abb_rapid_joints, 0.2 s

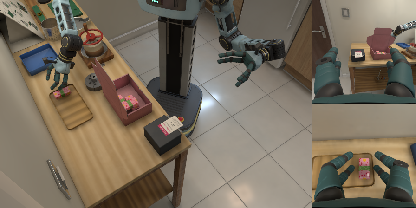R joints 103 56 -125 98 -128 64 7, 583 -382 98, 48 -39 -79, -63 -78 0, 47, tips 19 -32 131, 19 31 131, -19 32 131, -19 -31 131. L joints -8 14 55 118 -76 93 -143, 390 363 244, 70 -71 -7, -71 -70 6, 112, tips 19 66 131, 19 -66 131, -19 -66 131, -19 66 131. Torso joints 736. Base. Camera 1208 369 1070, -55 -22 -81, -34 94 -2
T_ROB_R: MoveAbsJ [103.0,55.9,-124.6,98.2,-128.2,63.7,7.2], vmax, fine, tool0;
T_ROB_R: g_MoveTo 47.1;
T_ROB_R: Set_thumb [18.6,-31.8,131.3];
T_ROB_R: Set_index [18.6,31.5,131.0];
T_ROB_R: Set_middle [-18.6,31.7,130.8];
T_ROB_R: Set_ring [-18.6,-31.5,131.0];
T_ROB_L: MoveAbsJ [-7.7,13.8,55.1,118.1,-75.7,92.8,-143.1], vmax, fine, tool0;
T_ROB_L: g_MoveTo 111.7;
T_ROB_L: Set_thumb [18.6,66.1,131.0];
T_ROB_L: Set_index [18.6,-66.2,131.0];
T_ROB_L: Set_middle [-18.6,-66.2,131.0];
T_ROB_L: Set_ring [-18.6,66.2,131.0];
Set_torso [735.6];
Set_base [0.0,0.0,0.0];

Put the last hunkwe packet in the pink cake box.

T_ROB_R: MoveAbsJ [99.6,54.1,-126.0,96.1,-130.8,60.9,10.5], vmax, fine, tool0;
T_ROB_R: Set_thumb [18.6,-31.1,131.3];
T_ROB_R: Set_index [18.6,31.3,131.0];
T_ROB_R: Set_middle [-18.6,31.6,130.9];
T_ROB_R: Set_ring [-18.6,-31.8,131.0];
T_ROB_L: MoveAbsJ [-7.7,13.9,55.1,118.2,-75.7,92.8,-142.9], vmax, fine, tool0;
